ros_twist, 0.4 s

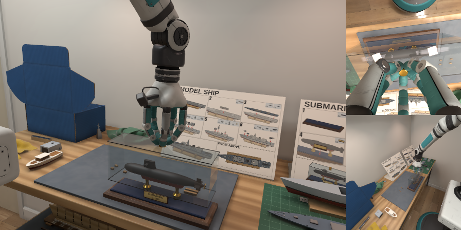R 494 -165 193, 0 3 -100, 83 55 2, 11, tips 0 -13 146, 13 -4 147, 8 11 147, -8 11 146, -13 -4 146. Camera -43 -455 421, 87 43 -26, 45 -89 5

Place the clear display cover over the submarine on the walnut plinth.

twist: {linear: {x: 0.000, y: -0.002, z: -0.061}, angular: {x: 0.00, y: 0.00, z: 0.00}}
gripper: {position: 0.022}
thumb: {thumb_x: 0.000, thumb_y: 0.000, thumb_z: 0.000}
index: {index_x: 0.000, index_y: 0.000, index_z: 0.000}
middle: {middle_x: 0.000, middle_y: 0.000, middle_z: 0.000}
ring: {ring_x: 0.000, ring_y: 0.000, ring_z: 0.000}
little: {little_x: 0.000, little_y: 0.000, little_z: 0.000}
